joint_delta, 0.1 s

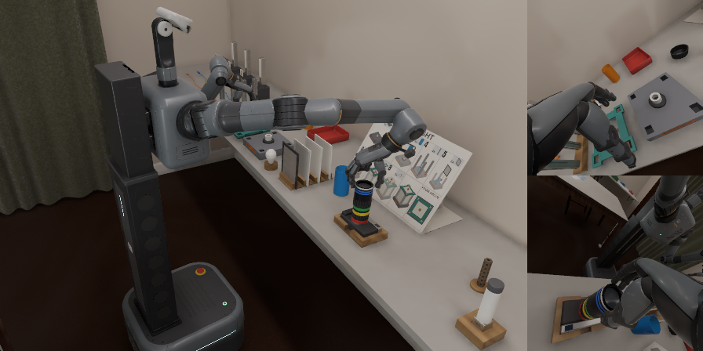R joints 97 89 -110 65 136 -112 -146, 440 -550 184, 2 2 -100, -74 67 0, 57, tips 17 10 124, 27 84 125, 6 83 124, -13 40 67. L joints 14 21 -11 143 14 -115 29, 458 207 169, 0 0 -100, -100 0 0, 96, tips 17 13 122, 29 -106 123, 6 -107 125, -18 -107 121. Torso joints 593. Base. Camera -453 -1362 902, 47 72 -51, 84 -54 0

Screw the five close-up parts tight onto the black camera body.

R499499500506489496485500t500500500i500501500m500500500r500500499 L501500500500500499500500 B500500500
